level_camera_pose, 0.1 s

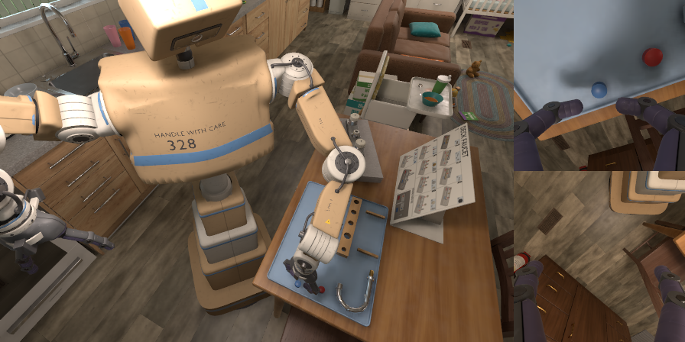R -401 500 201, 0 100 0, 94 0 33, 126, tips 0 -74 146, 0 74 147. L 122 868 260, 0 100 0, 70 0 -72, 34, tips 0 25 130, 0 -25 130. Base. Camera 1663, -2 76 65, 100 2 0
R400625300500600500594500533126t500500500i500500500 L531717315500600500570500428034t500500500i500500500 B500500500

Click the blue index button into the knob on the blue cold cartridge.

L530721315500600500570500428034
